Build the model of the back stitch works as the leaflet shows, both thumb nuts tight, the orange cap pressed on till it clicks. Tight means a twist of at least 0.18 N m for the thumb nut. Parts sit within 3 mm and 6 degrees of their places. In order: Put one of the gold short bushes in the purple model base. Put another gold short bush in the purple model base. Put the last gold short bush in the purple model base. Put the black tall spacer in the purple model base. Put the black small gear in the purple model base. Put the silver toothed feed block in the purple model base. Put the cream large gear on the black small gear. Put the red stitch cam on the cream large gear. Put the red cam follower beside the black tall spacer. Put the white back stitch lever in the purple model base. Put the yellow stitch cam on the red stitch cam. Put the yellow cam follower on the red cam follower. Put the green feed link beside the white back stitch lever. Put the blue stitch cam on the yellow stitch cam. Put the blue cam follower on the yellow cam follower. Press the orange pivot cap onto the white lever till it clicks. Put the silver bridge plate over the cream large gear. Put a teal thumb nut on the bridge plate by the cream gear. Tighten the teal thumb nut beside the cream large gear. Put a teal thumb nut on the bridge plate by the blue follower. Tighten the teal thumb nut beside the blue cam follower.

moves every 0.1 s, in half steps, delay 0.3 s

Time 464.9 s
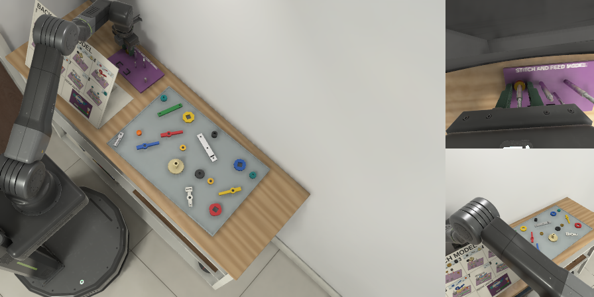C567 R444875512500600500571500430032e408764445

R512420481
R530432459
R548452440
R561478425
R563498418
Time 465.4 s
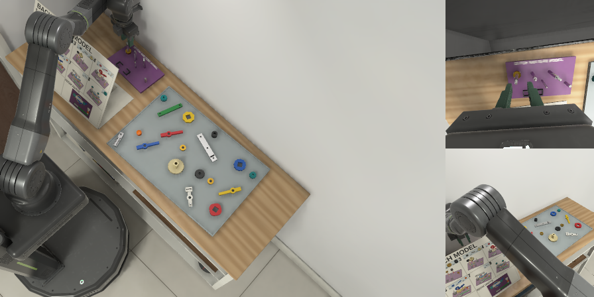C567 R446856510500600500571500430032e407754439

R565508414
R565510414
R563510412
R562510414
R561510412
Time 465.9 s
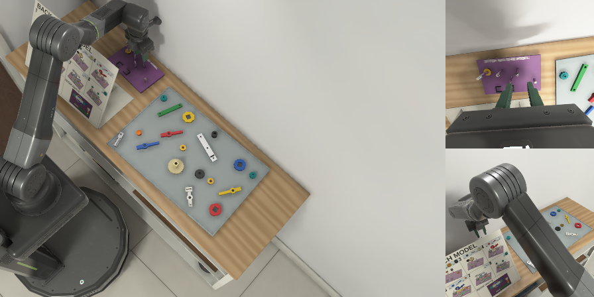C567 R463853489500600500571500430032e415744428

R559510411
R559510411
R558512409
R557512408
R555510409
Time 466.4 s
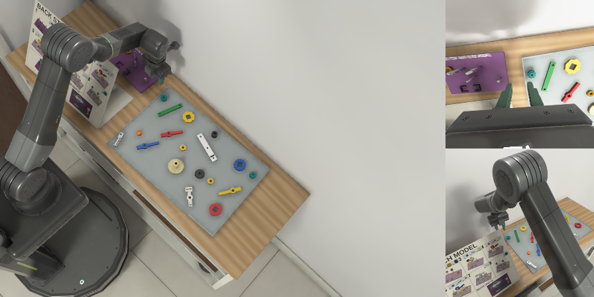C567 R480856465500600500571500430032e425739417

R555510409
R555510409
R554510408
R551510407
R551510407
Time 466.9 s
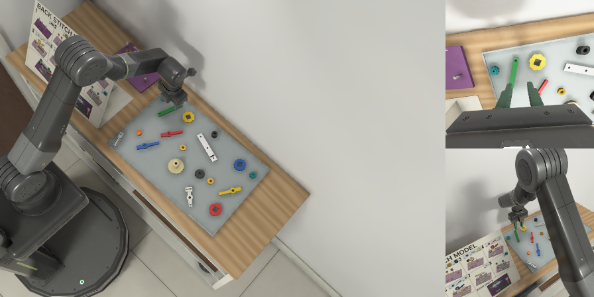C567 R495860440500600500571500430032e436738407

R551510407
R550510406
R550510406
R551512407
R551512407
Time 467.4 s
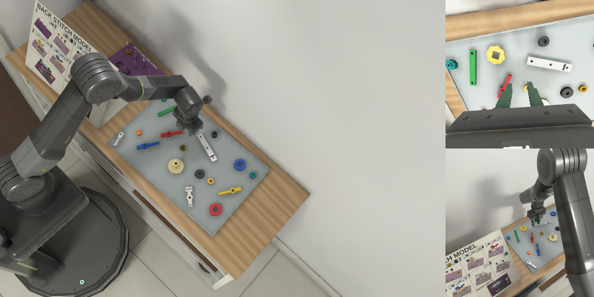C567 R509863415500600500571500430032e446738395

R549510409
R549510409
R546514411
R543516420
R530522440
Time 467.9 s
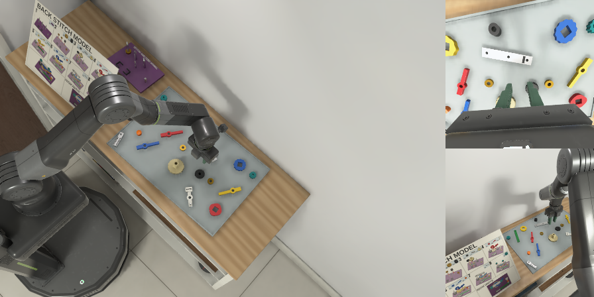C567 R524866390500600500571500430032e457742383

R519526461
R509522481
R500512494
R497504500
hold
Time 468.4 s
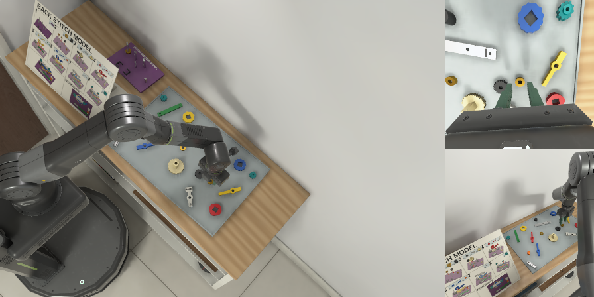C567 R533873373500600500571500430032e465749373

hold
hold
hold
R496498501
R494498503
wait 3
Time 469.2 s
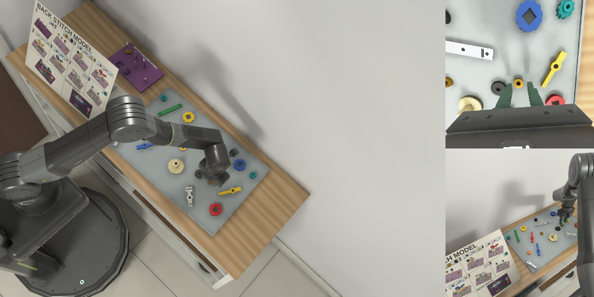C567 R533874373500600500571500430032e466750373

R496504501500492500500
R496510501500482500500
R497514503500478500500
R497514503500478500500
R496514501500486500500
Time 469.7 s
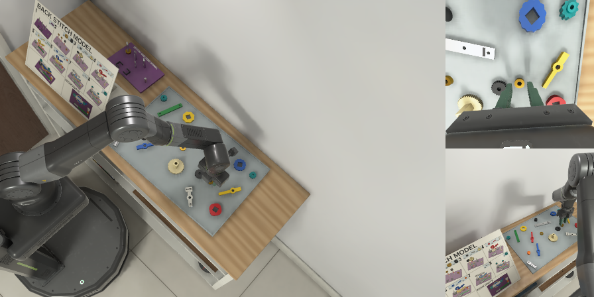C567 R532875373500600500574500433032e466750373

R496512501
R497508500
hold
hold
R497498500501500499468
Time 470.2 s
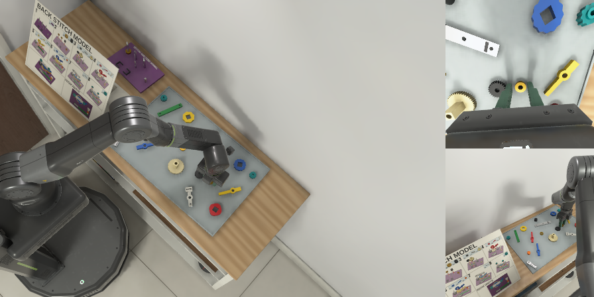C567 R532879374500600500582500443032e468753374

hold
hold
hold
hold
hold
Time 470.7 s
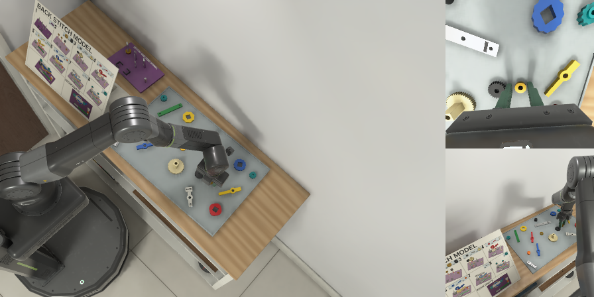C567 R532879373500600501582500443026e468753374

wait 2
R497484500
R497466503
R492442510
R485428522500502500500
R474428543
R463442563499504501500
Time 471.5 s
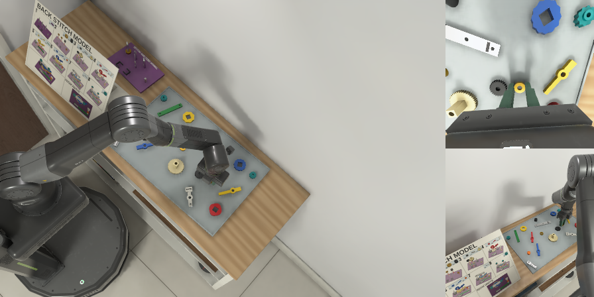C567 R532876374500600501582500443022e467751374

R454464580
R448482591500504500500
R445492594
R443494592500502500500
R443494592500504500500
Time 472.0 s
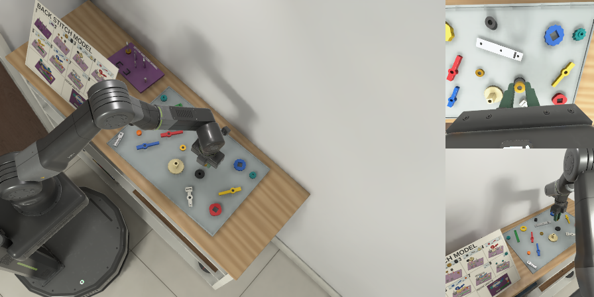C567 R525860387500600500580500441022e456740379

R442494594
R442494594503502500500
R443494592503504500500
R443494592
R441496592500504500500
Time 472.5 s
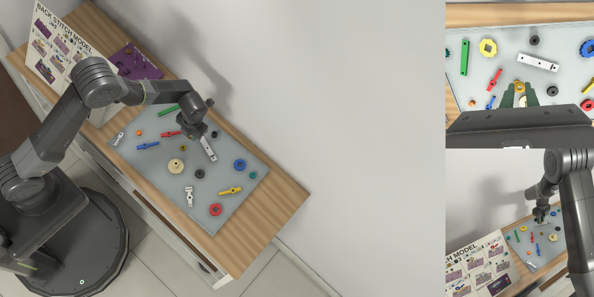C567 R510859413500600499579499438022e446737392

R441496592
R441494592500502500500
R441494589501504501500
R441496589501504501500
R441496589
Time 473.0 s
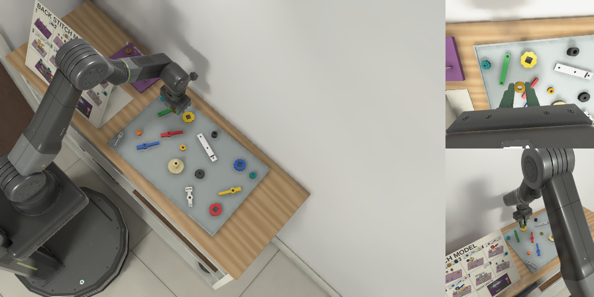C567 R495858439501600500577499436022e436736405

R438494589500502500500
R438494589501504499500
R439496588501504501500
R439496588501504501500
R439494588
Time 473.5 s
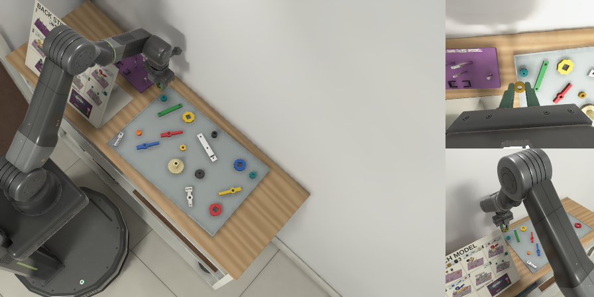C567 R479857464500600499575499434022e426739416

R439494588501502499500
R442498585500504500500
R445504580
R452510569501502501500
R468516542
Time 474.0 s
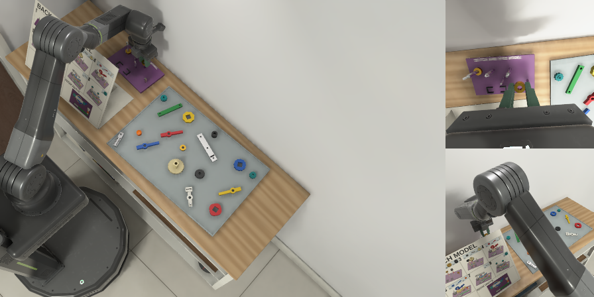C567 R463856489501600500572499431022e416744428

R486520518
R497514503
hold
R500498497
hold
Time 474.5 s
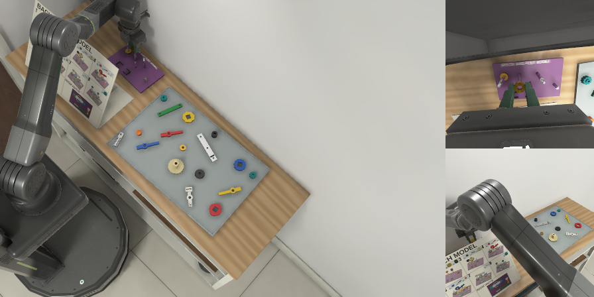C567 R453860504500600499571500430022e411753436

hold
hold
R502498496
R503498494
hold
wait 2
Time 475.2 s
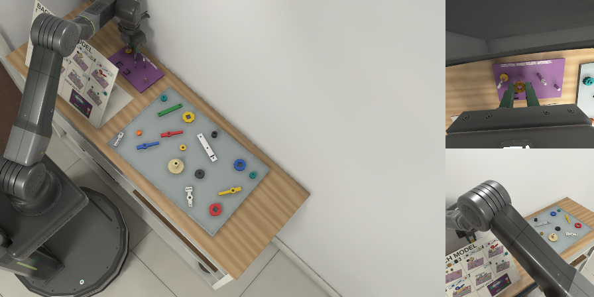C567 R453861504500600500571500430022e412753437

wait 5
R501500499
R501504499
R501510499
R500516497
R500518497
R500516497
R500508497
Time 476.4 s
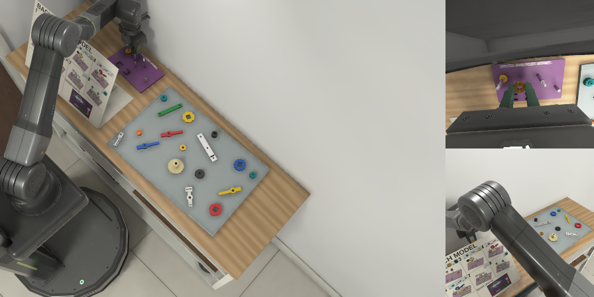C567 R453862504500600500571500430022e412754437

R500502497
hold
hold
R500512497
R500528497
R500542497
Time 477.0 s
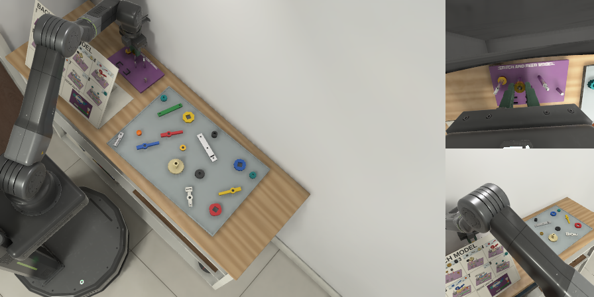C567 R453866504500600500571500430022e412756438

R500544497501500499500
R500536497
R500522497500500500510
R500510497
hold
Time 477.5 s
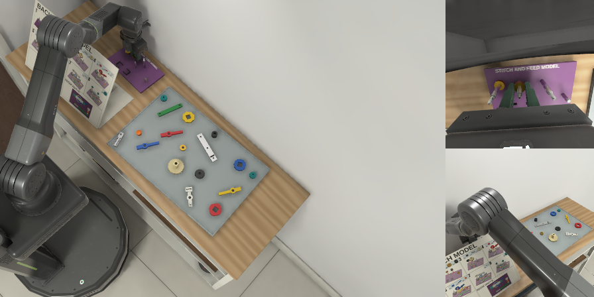C567 R453874504500600500571500430022e413760441

hold
hold
hold
R500484497
R500468497
R500444497
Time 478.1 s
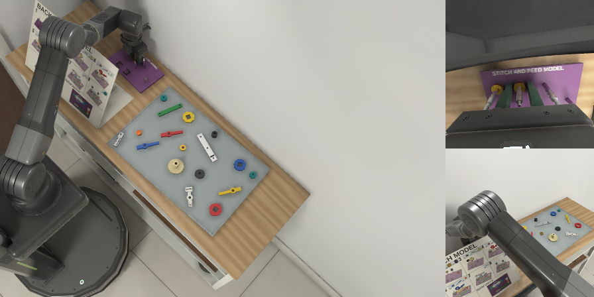C567 R453877504500600500571500430032e414762442

R502428496500500500506
R506420486
R517428471
R535454444
R552484423
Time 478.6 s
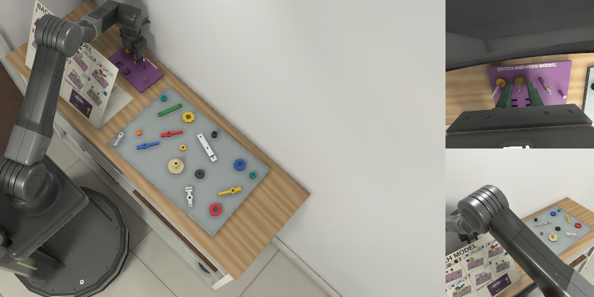C567 R453867504500600500571500430032e412756438

R559502411
R559510408
R558512406
R557512408
R558510409
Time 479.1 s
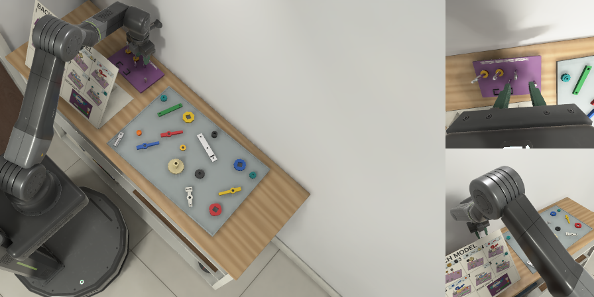C567 R464857488500600500571500430038e417745428

R557512408
R557512408
R557510408
R555512406
R552512406
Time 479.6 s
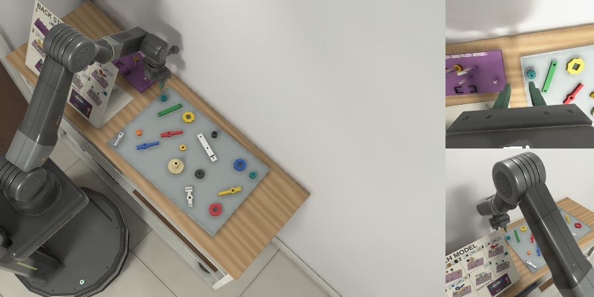C567 R479861463500600500571500430038e427740417

R552512406
R552512406
R548512404
R544512403
R533514402
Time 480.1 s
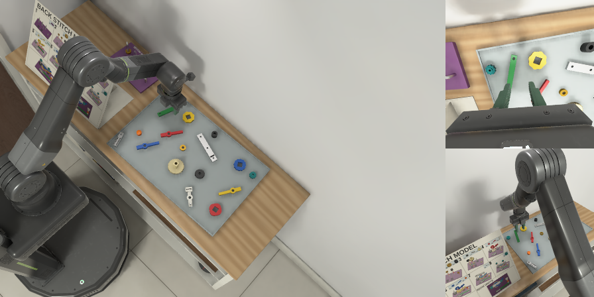C567 R494864438500600500571500430038e438739406

R520518406
R510524428
R504528453
R500524479
R497514494
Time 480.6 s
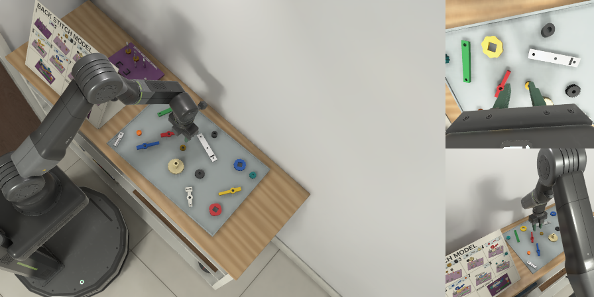C567 R505869412500600500571500430038e447739394

hold
hold
hold
hold
hold
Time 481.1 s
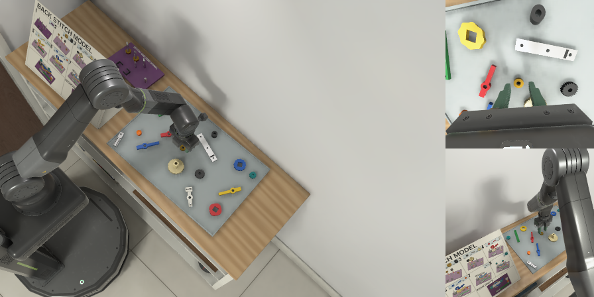C567 R505874406500600500571500430038e451741393

R497500503
hold
R496498501
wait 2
R497508500
R497518500
R497522500
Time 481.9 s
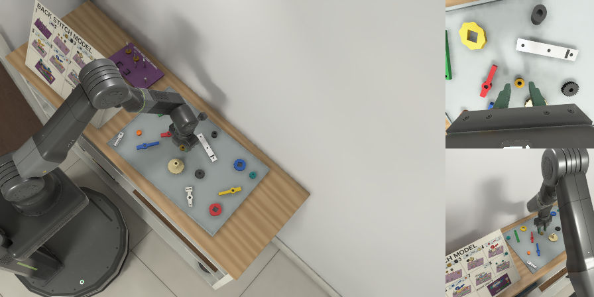C567 R505874406500600500571500430038e451741393

R499520501
R500512500
hold
hold
R496498498500502500462
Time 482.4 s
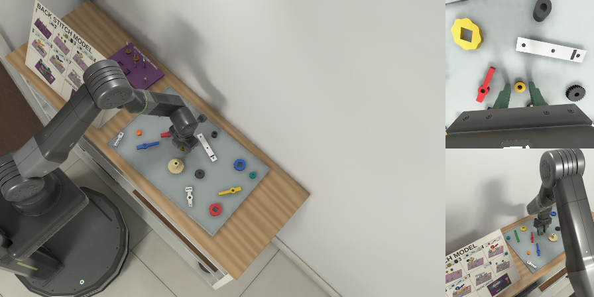C567 R505879407500600500571500430038e453744394

hold
R497498500
hold
hold
hold
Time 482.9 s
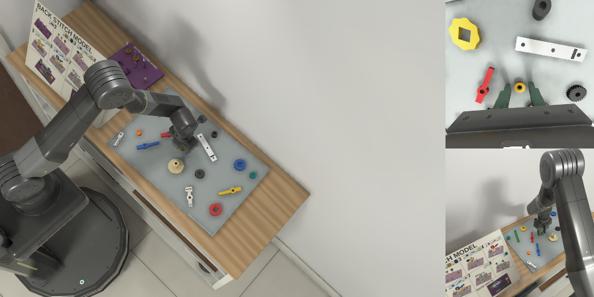C567 R505879406500600500571500429026e453744394

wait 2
R499486501
R495474507
R483464529
R471460551
R463468572
R458478582
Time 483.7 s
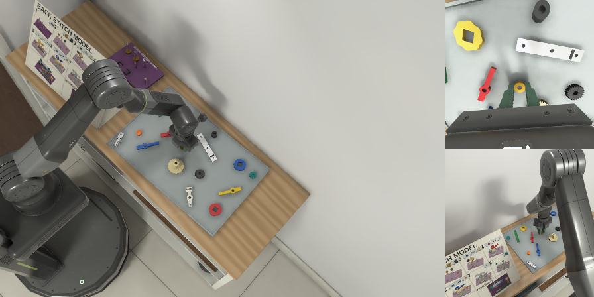C567 R505877407500600500571500429023e452743394

R455486587
R455488590
R453490591
R452490590
R451490588
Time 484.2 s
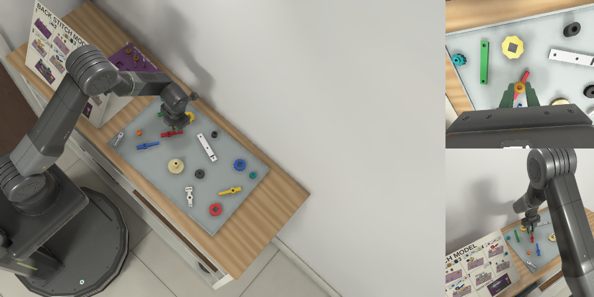C567 R495869426500600500571500429023e441739403

R454488589
R454488589
R451488588
R449490587
R447492581
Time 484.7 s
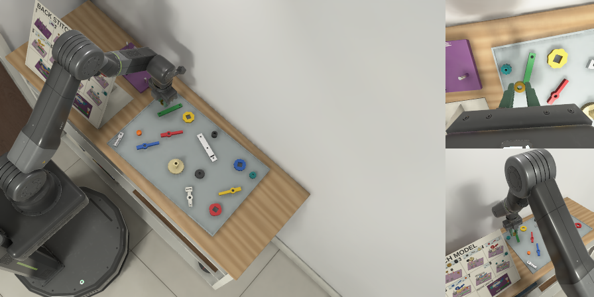C567 R483867451500600499570500429023e432741414

R442496567
R443504547
R462516524
R485522508
R499514499
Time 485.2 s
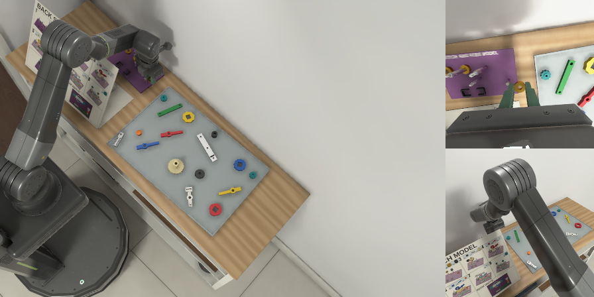C567 R469865474500600499571500429023e422744424

R500504497
hold
hold
hold
hold
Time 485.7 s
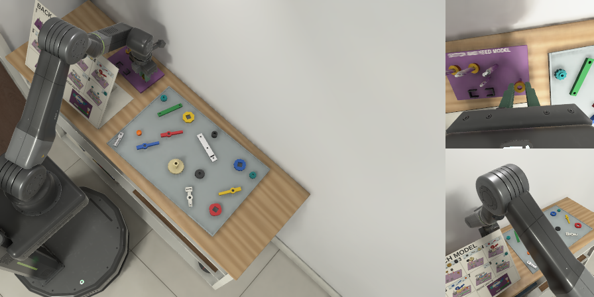C567 R464869477500600500571500429023e420746427

R500498497
hold
hold
R500498497
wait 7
R500500497
R501504499
R501510499
R499514499
hold
hold
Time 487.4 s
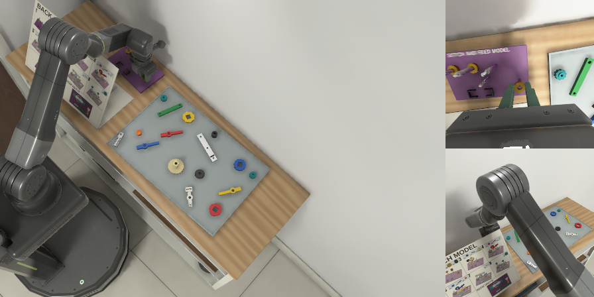C567 R465869477500600500571500429023e420746427

R500498497
hold
R500502497
R499512499
R499522499
R499524499
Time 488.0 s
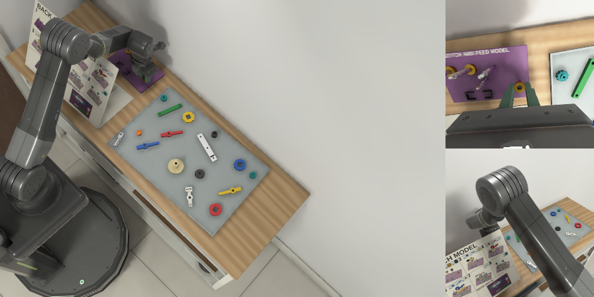C567 R465871477500600500571500429023e421747428

R500520497501500499510
R500510497
hold
hold
hold
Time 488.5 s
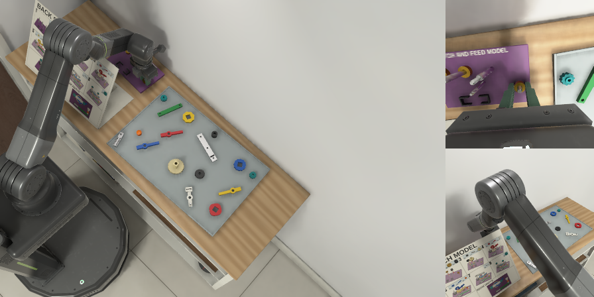C567 R464877477500600500571500429023e422750430

hold
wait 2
R499484499
R500468497
R508446490
R521434481500500500505
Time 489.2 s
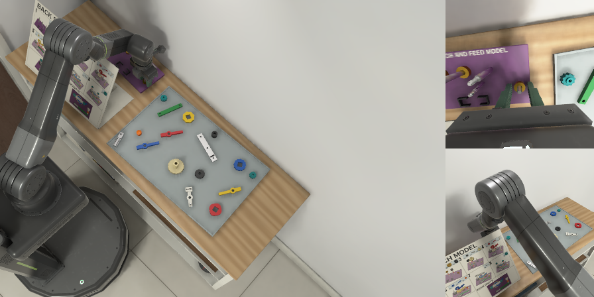C567 R465877477500600500571500429033e422750430

R547448462
R572476442
R585496433
R588500430
R588502430
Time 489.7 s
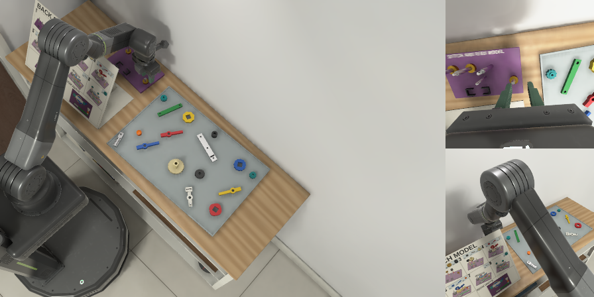C567 R470864473501600500571500429033e422743423

R588502430
R585502430
R585502430
R587504432
R587502432
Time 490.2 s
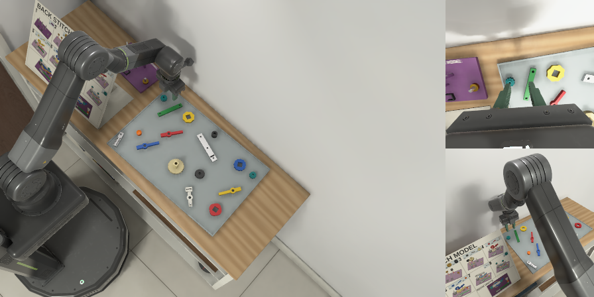C567 R493865455500600500571500429038e436744414

R587502432
R587502432
R582506433
R575510440
R557518453
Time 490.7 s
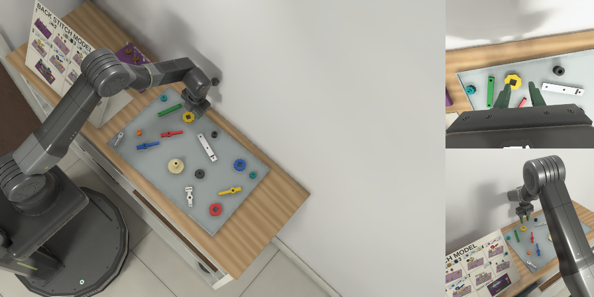C567 R517865436500600500571500429038e451750405

R537522469
R516520485
R504512496
hold
R497500500
